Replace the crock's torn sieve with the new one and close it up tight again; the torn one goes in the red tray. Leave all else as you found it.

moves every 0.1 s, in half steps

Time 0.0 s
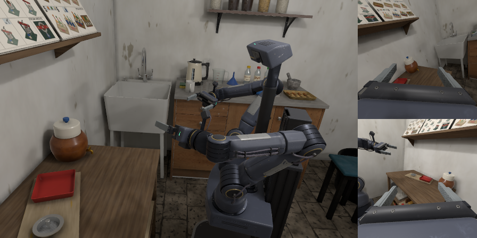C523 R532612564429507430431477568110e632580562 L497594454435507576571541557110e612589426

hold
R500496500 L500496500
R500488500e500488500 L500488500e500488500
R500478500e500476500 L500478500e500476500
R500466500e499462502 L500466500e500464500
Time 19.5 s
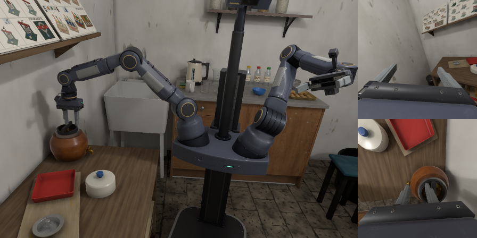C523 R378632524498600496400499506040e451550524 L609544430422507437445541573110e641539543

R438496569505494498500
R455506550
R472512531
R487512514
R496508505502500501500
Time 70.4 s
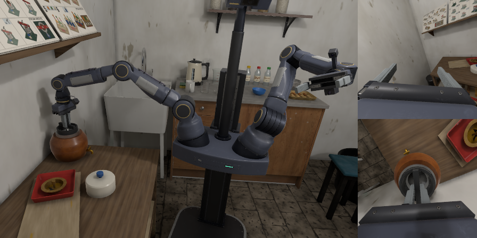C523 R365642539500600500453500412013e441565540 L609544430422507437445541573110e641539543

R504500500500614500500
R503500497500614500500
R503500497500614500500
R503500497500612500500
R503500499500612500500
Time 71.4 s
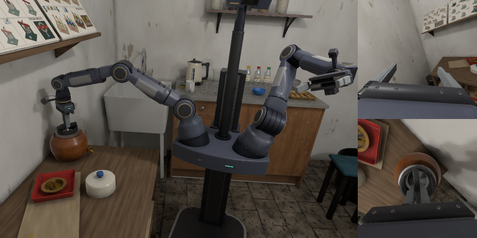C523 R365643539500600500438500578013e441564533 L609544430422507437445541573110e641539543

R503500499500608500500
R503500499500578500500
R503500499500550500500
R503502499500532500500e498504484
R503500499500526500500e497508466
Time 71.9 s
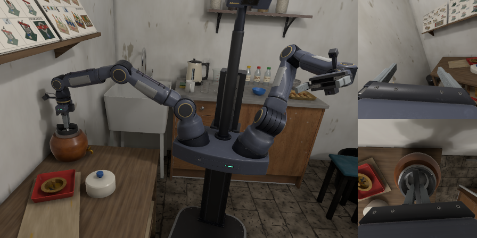C523 R365643539500600500494500600013e441565530 L609544430422507437445541573110e641539543

R503500499500516500500
hold
hold
R503500499500498500517
hold
hold
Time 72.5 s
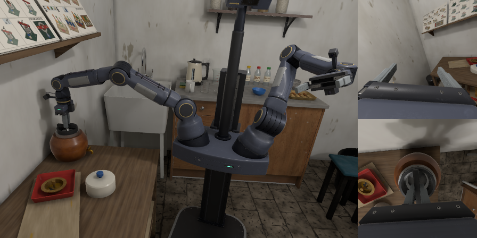C523 R365643539500600500504500600013e441565526 L609544430422507437445541573110e641539543

hold
hold
hold
hold
R502488501500496500500
R502476501500490500500
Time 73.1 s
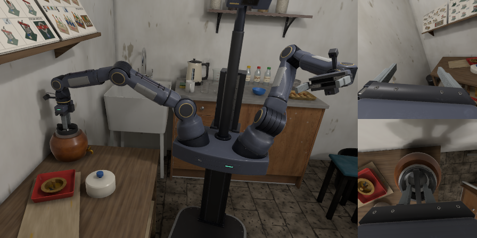C523 R365642538500600500502500600030e441565526 L609544430422507437445541573110e641539543

R502470501500472500500
R502474501500450500500
R502482501500420500500
R502492501500394500500
R503498499500382500500
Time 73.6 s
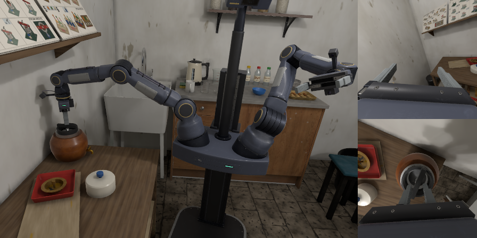C523 R365637539500600500450500587030e442564528 L609544430422507437445541573110e641539543

R503498499500378500500
R503498499500376500500
R503498499500374500500
R502498501498374499500
R502498501498378499500
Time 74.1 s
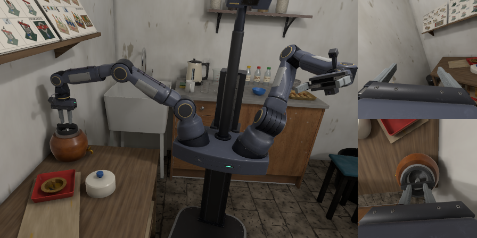C523 R365638538500600500400500496030e442563532 L609544430422507437445541573110e641539543

R502498501500376500500
R503498499500376500500
R503496499500378500500
R502498501500376500500
R502498501500374500500
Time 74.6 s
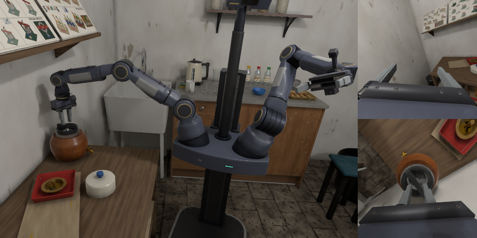C523 R365638539500600500458500409030e442563535 L609544430422507437445541573110e641539543

R503498499500376500500
R503498499500378500500
R502498501500378500500
R502498501500378500500
R502498501500376500500
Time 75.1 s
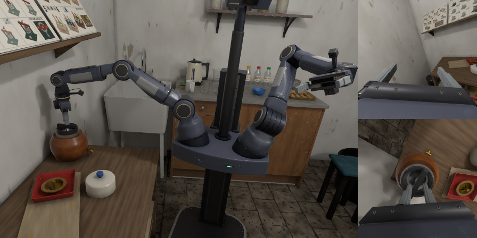C523 R365638539500600500561500421030e442564538 L609544430422507437445541573110e641539543

R503498499500376500500
R503498499500376500500
R503498499500378500500
R503498499500378500500
R502498501500376500500e500506520
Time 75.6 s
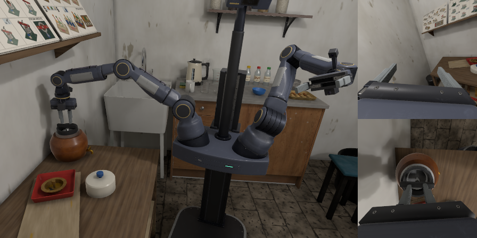C523 R365638538500600500598500519030e442564541 L609544430422507437445541573110e641539543

R502498501500378500500
R502498501500378500500
R503498499500378500500
R503504499500394500500
R502510501500414500500
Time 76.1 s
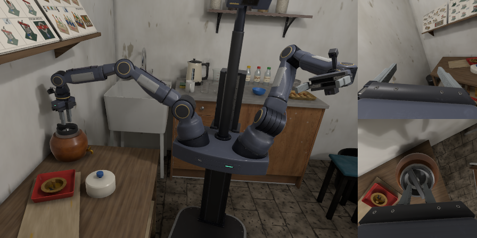C523 R365638539500600501531499595030e442565545 L609544430422507437445541573110e641539543

R501520498500444500500
R501526498500468500470
R503520499500486500500
hold
R502498501499500502500
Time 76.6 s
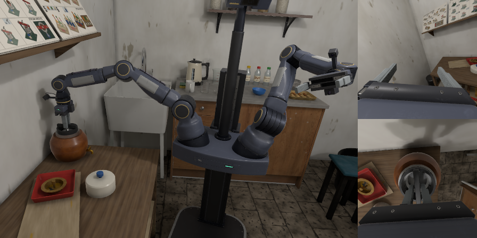C523 R365643538500600501503499600019e441567546 L609544430422507437445541573110e641539543

hold
hold
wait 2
R503498499499522502500
R503498499499548502500
R503498499499578502500
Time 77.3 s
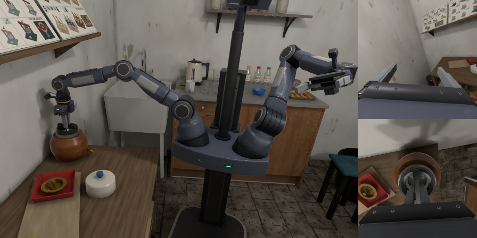C523 R365643539500600500519500598013e442567546 L609544430422507437445541573110e641539543

R503498499499598502500
R503498499500608500500
R502498501500612500500
R502498501500614500500
R502498501500612500500
